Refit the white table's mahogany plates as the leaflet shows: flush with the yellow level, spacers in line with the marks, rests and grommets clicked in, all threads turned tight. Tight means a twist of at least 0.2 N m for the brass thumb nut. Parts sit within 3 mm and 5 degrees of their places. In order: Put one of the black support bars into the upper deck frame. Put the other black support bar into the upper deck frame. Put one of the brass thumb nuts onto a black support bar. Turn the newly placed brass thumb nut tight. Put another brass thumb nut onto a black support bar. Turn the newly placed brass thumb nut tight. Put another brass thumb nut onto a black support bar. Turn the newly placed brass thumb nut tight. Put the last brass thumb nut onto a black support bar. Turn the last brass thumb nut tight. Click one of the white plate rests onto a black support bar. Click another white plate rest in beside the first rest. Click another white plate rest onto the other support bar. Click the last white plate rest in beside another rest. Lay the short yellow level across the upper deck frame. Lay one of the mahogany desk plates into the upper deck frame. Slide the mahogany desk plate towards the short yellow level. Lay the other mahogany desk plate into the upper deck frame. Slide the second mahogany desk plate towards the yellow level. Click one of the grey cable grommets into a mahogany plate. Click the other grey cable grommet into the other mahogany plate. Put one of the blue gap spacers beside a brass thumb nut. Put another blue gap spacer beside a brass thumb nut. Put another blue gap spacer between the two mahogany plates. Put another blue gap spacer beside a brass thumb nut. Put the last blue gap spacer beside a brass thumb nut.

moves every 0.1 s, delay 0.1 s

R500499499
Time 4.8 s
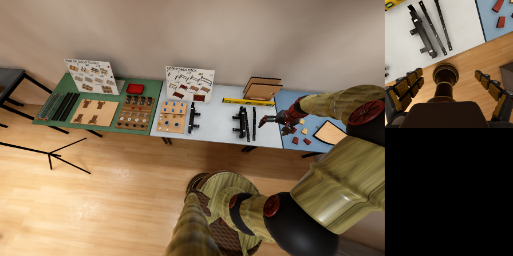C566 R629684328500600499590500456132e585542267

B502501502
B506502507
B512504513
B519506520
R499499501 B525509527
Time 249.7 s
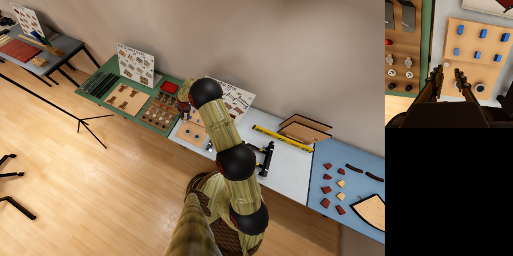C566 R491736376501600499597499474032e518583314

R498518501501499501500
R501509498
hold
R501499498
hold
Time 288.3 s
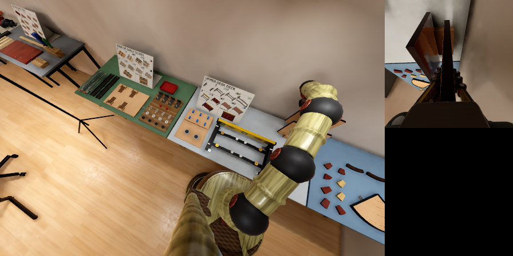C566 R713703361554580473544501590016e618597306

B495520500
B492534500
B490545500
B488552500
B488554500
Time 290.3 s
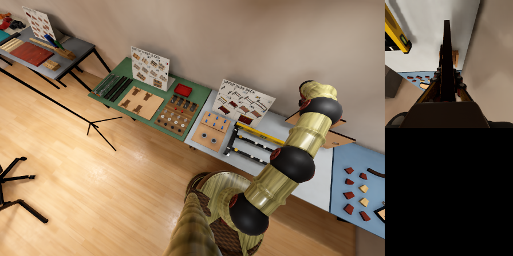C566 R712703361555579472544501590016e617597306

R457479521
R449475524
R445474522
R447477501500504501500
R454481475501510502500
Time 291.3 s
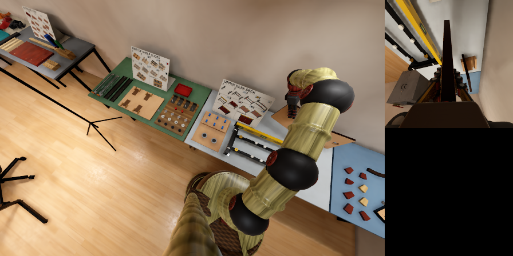C566 R674688355538584461571501570016e602574305

R482498470500535506500
R482498469499536505500
R481498469498535504500
R482498470496535504500
R482499472495535504500
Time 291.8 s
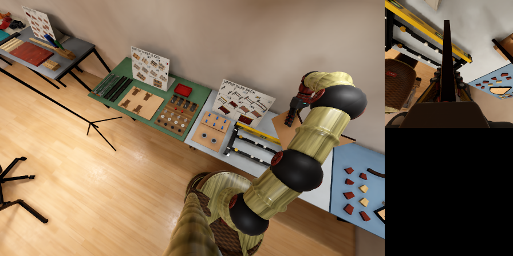C566 R664688340500586450598509516016e609576300

R482500474493536505500
R483500475492535505500
R484501476491535505500
R482501475490534505500
R482501475489534506500
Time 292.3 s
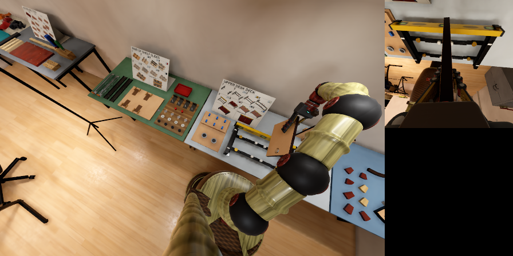C566 R656689328463580453588514454016e619579294

R482501476488533506500
R482502478486533507500
R482503479485532508500
R482503479485532509500
R482503479485532509500
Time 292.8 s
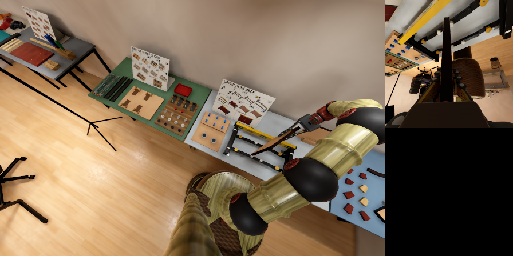C566 R647691317432566469545506411016e629582285

R481503479484531510500
R481504480483530511500
R482505481483529512500
R483505482483529513500
R482506482483528514500
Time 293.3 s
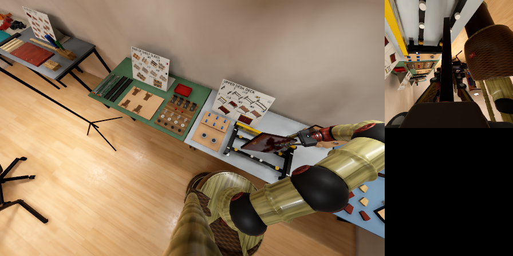C566 R639695308412548497493481402016e637584274

R481507482483528515500
R481507483483527516500
R481508483483526517500
R481510484484525519500
R480511485484525520500
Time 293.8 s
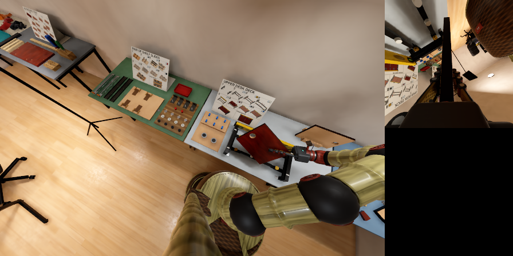C566 R630699300410530531458447426016e644587260

R480512487484524520500
R479513487485524521500
R478516488486523522500
R476518489487523523500
R476521491487522523500
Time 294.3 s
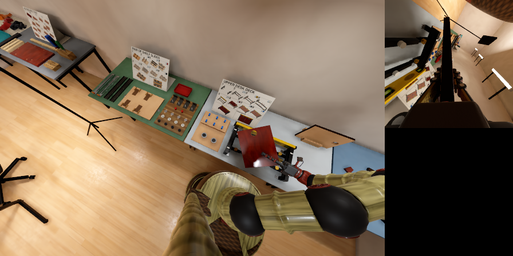C566 R620707294424512563458415467016e650596245

R475523493488521523500
R474526496490519522500
R475526498493517520500
R480521499495512516500
R486514500497508511500
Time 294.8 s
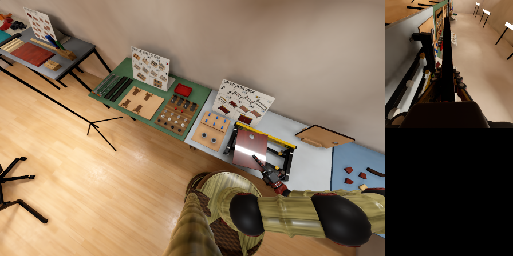C566 R609720292449503586489401496016e654614232

R493505500498504506500
R496500500
hold
R498497499502500500500
R499497499
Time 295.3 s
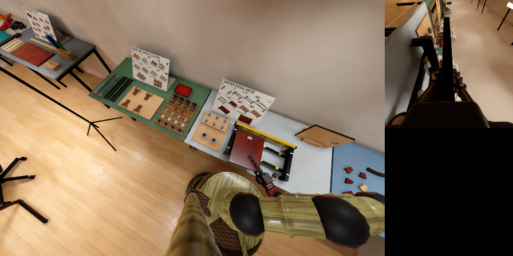C566 R605725292456502590499400502016e654621230

R499498499503500501500
hold
R498498500
hold
hold
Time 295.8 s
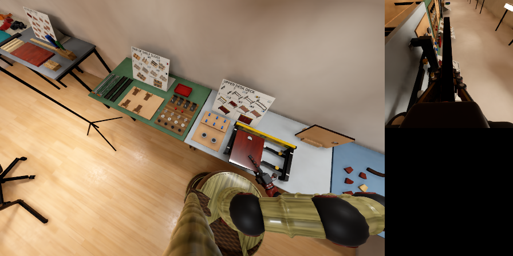C566 R605725292456500590500400500016e654622230

hold
hold
hold
hold
R499498500
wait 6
R498507501502502500500
R498516502502504500500
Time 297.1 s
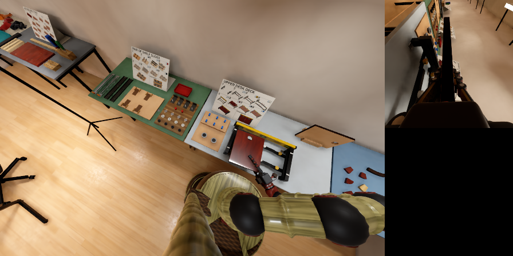C566 R605725292456500590500400500016e654622230

R498524502501505501500
R498525502500506500500
R498523501501504500500
R498519500
R499516500
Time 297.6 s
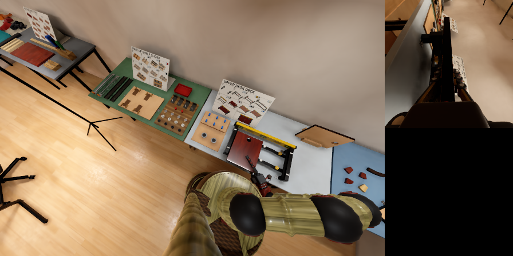C566 R605738293463499593500400499016e654635229

R499513500
R498507500
hold
hold
R498499499499501499512
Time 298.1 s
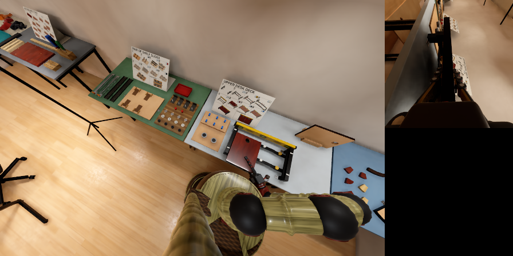C566 R605743293463499593500400499016e654642229

hold
hold
hold
R499499500
hold
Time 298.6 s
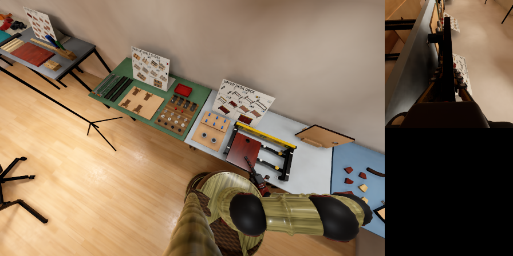C566 R605743293464500593500400500022e654641229

hold
hold
R496499496
R490499489
R483498481
R478498475
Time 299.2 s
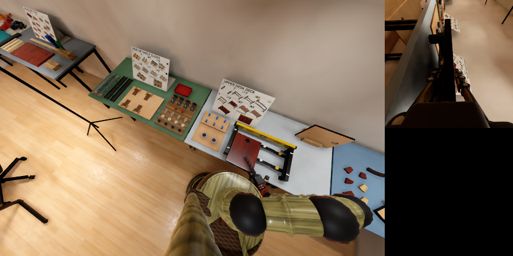C566 R604743291464500593500400500028e654642226

R479499475500499500500
R482499480
R488499488
hold
hold
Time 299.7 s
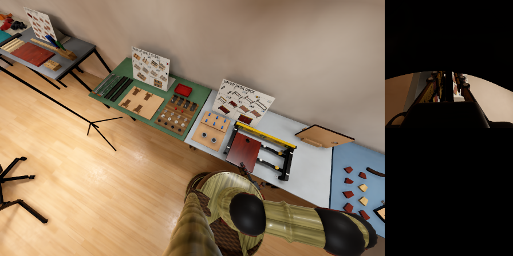C566 R596743282464500593500400500028e652644212

R499499500500500500472
hold
hold
hold
hold
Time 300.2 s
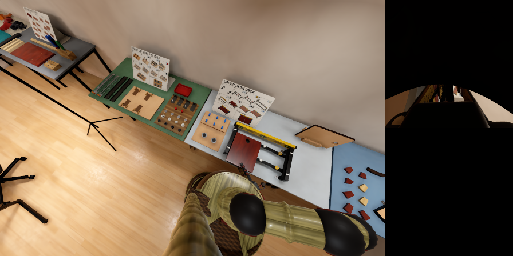C566 R595743281464500593500400500023e652644211

hold
hold
hold
hold
hold
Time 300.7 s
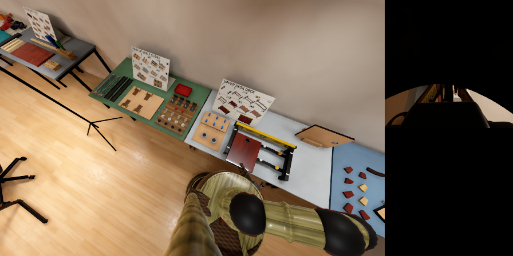C566 R595743281464500593500400500016e652644212

hold
hold
R503499507
R506499514500499500500
R509499521
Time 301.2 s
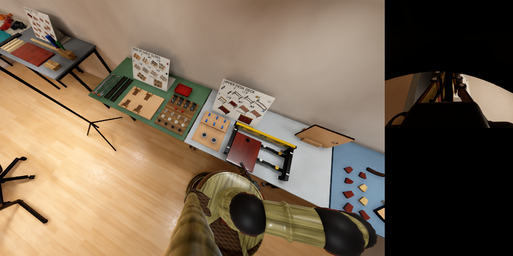C566 R596743283464500593500400500016e652644213

R510499524
R510499522
R508499517
R506499512
R505499510
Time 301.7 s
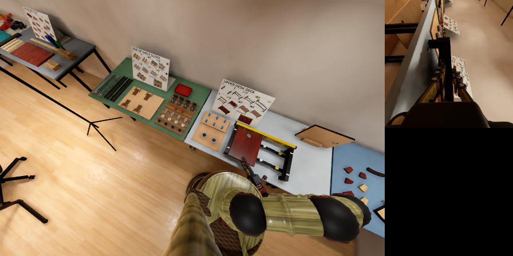C566 R601743293463500593500400500016e654642228

R503499506
hold
R499499500
hold
R499499500
R500499501
R500499502
R500499502
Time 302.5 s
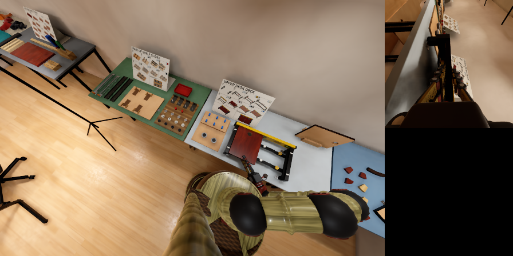C566 R602743295463500593500400500016e654642232

hold
hold
R499499500
R498499499
R498499498
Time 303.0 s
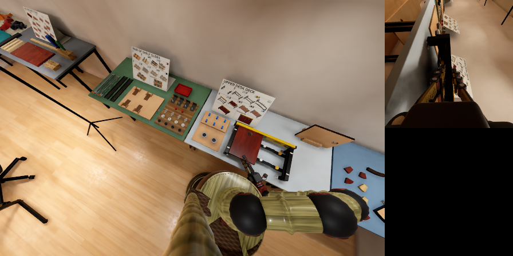C566 R602743295463500593500400500016e654642233

hold
hold
R498499498500500499512
hold
hold
hold
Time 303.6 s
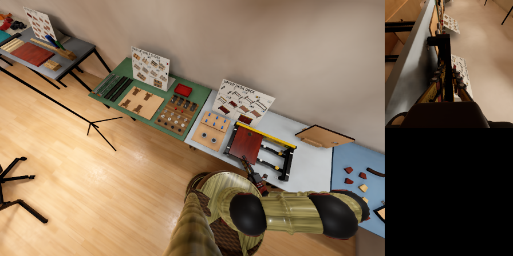C566 R602743294463500593500400500016e654642231

R499499499
hold
hold
hold
R499499495
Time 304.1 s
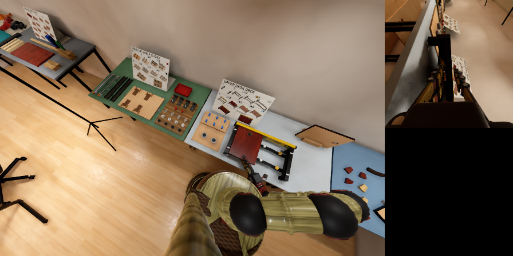C566 R602743294463500593500400500028e654642231

R498499485
R498498474
R498498465
R499499465
R499499472
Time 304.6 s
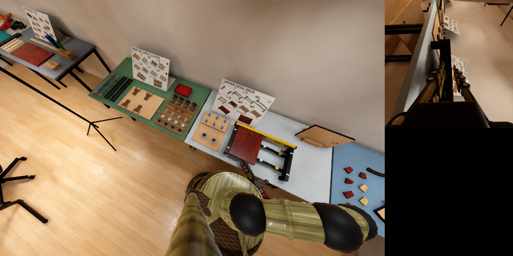C566 R602743283464500593500400500028e653642218

R499499483
R498499493
hold
hold
hold
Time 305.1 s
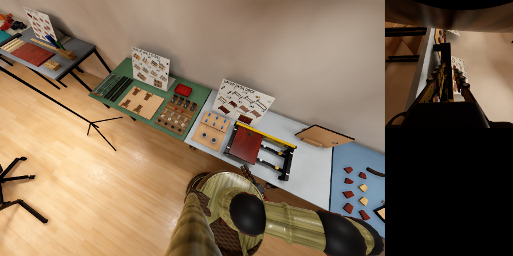C566 R602743278463500593500400500028e652642209

R499489499
R500478499
R501466500501499499500
R502459503502496497517
R510462509505489489500
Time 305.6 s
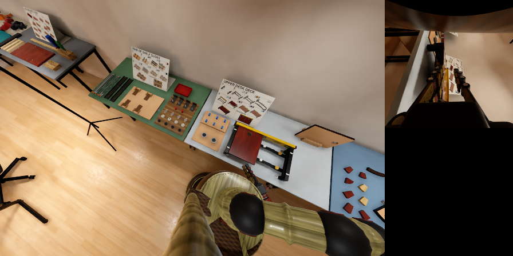C566 R602733278462500593499400500028e653634209

R520471514509481482500
R525483518512476477500
R526490519513475477500
R526492518514475477500
R525492517514475478500
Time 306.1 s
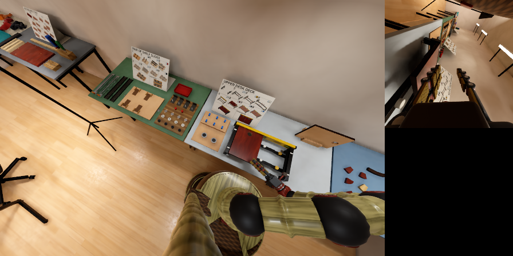C566 R613723285433504574470407478045e655616231

R525492517515475478500
R525493517515475479500
R526493518516474481500
R526493518516474482500
R526493518516473483500
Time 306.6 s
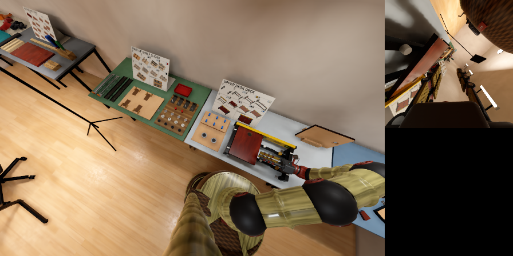C566 R626720294410518540459433438045e653610253

R526493517516473484500
R526493517516472486500
R526493517516471487500
R526492517516471488500
R526493517516470489500
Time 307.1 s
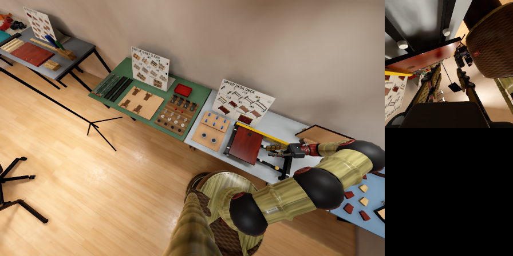C566 R641717303407536501485464408045e648609271

R527493517516470490500
R527493517515469491500
R527493517514468492500
R526493517513467493500
R527493517513467494500
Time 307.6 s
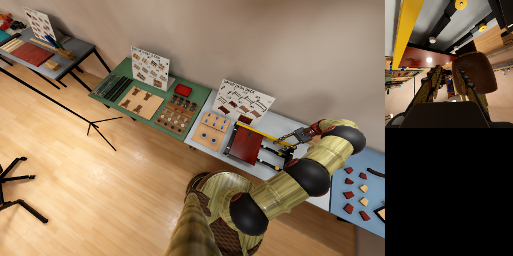C566 R656714311423554466534489407045e642611286

R528493517512466495500
R528493517510466495500
R528493518509465496500
R528493518508465497500
R528493518507464497500
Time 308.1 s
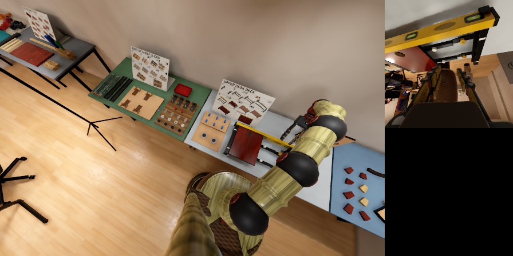C566 R671712321457568441581500441045e634613297

R528493517506464497500
R529492517504464497500
R530492518503464497500
R530493519501464497500
R530492519500463497500
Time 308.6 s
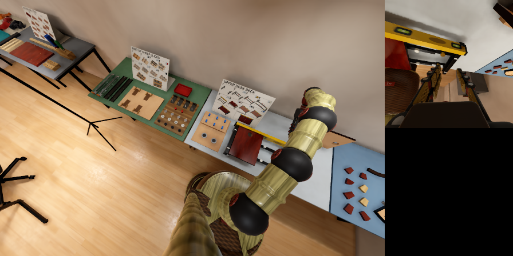C566 R687708331500574433600500500045e625609305

R530493519498463496500
R530491519497464495500
R529492519495464495500
R530492519494465495500
R529493519493466495500
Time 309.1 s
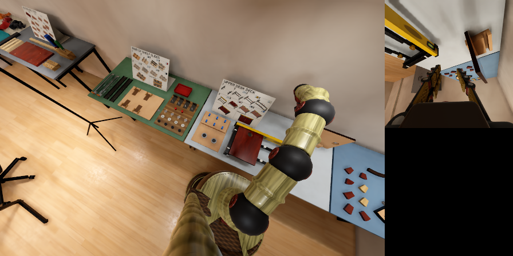C566 R703705341545569443581497559045e618602308

R526494517493470495500
R522495514494474495500
R516496509496481496500
R510497505498487498500
R505498501499493499500
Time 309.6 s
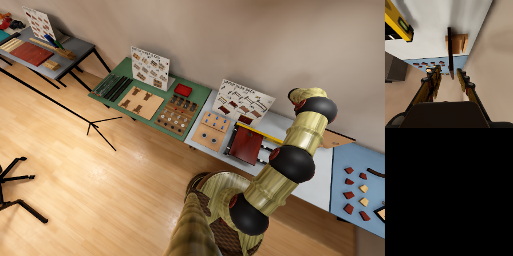C566 R714702349570560461549500587045e615598307

hold
hold
hold
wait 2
R499497498
hold
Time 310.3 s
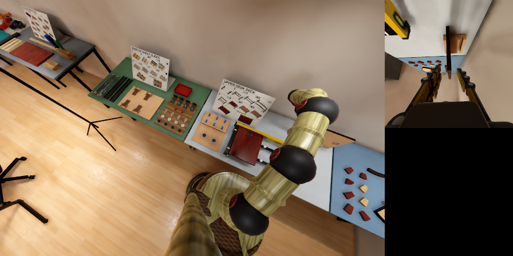C566 R716702350573559465544501590045e615597307

hold
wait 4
R505505496
R512513492
R523522487
R530526484
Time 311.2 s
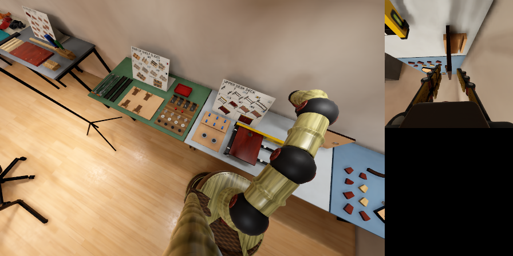C566 R719705349572559464544501590045e617599307

R536529481
R537530480
R534527481
R528522484
R520515488
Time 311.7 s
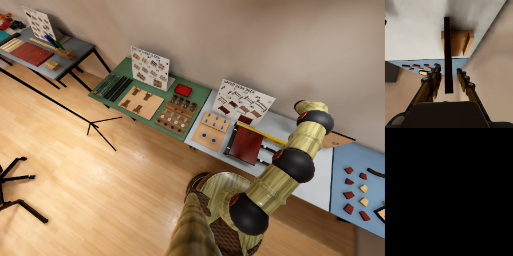C566 R736720340572559464544501590045e627615303

R514510491
R507504495
hold
hold
R498498499500499500460
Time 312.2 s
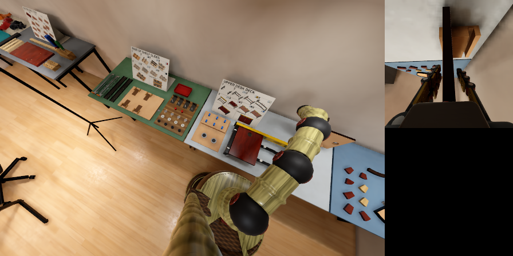C566 R743726337572559464544501590045e631623301

R498498499500500500460
R498497499500500500460
hold
hold
R498498499500500499461
